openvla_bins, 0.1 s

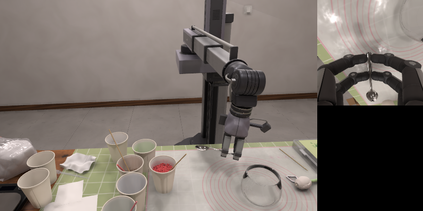R 228 158 712, -7 90 43, -32 39 -86, 4, tips 18 -11 131, 18 9 131, -18 9 130, -18 -9 131. Camera 501, -5 -91 -41

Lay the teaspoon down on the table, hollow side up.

128 128 128 128 128 128 0 128 128 128 128 128 128 128 128 128 128 128 128
